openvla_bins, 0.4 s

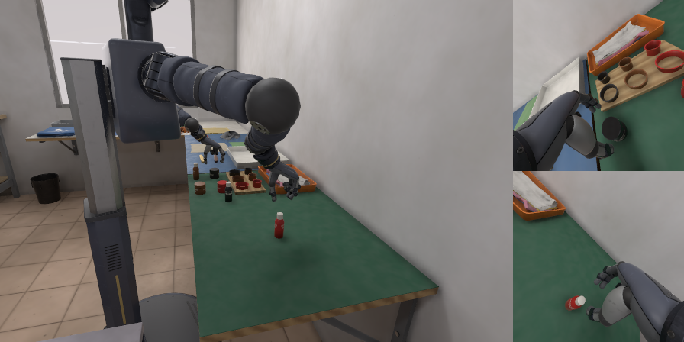R 85 83 891, -3 95 32, 90 -11 41, 44, tips 15 18 124, 23 76 125, 6 77 126, -10 40 66, -21 39 60. L -229 -53 1447, -3 95 32, -91 11 -41, 72, tips 15 -3 124, 23 -90 126, 6 -90 125, -10 -40 66, -21 -39 60. Base. Camera 522, 3 -95 -33

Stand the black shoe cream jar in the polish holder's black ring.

128 128 128 128 128 128 117 128 128 128 128 128 128 128 128 128 128 128 128 128 128 128 128 146 135 128 128 128 192 128 128 128 128 128 128 128 128 128 128 128 128 128 128 128 128 128 128
